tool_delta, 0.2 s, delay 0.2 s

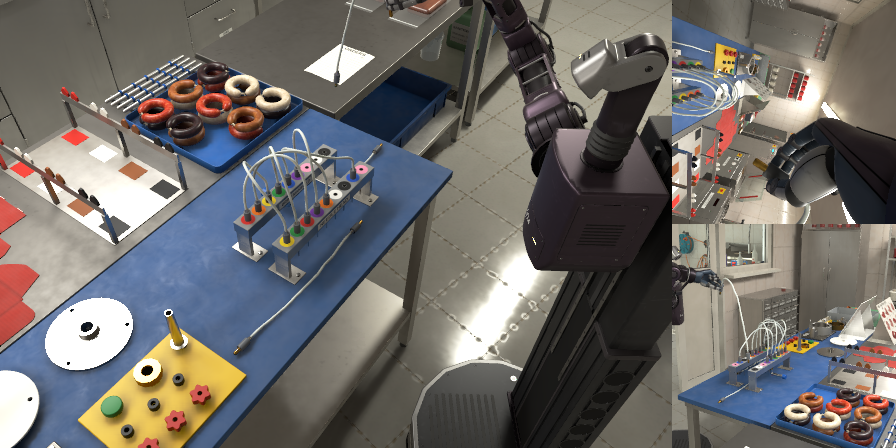R 121 585 1197, -87 43 24, -34 -18 -92, 11, tips 13 26 104, 20 49 105, 5 50 105, -8 36 47, -18 35 43. Base. Camera 1077, 0 73 68, 100 0 0

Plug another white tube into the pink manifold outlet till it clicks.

R500500500500500500489t501516495i498490496m500493497r500500500l500500500 B483409555
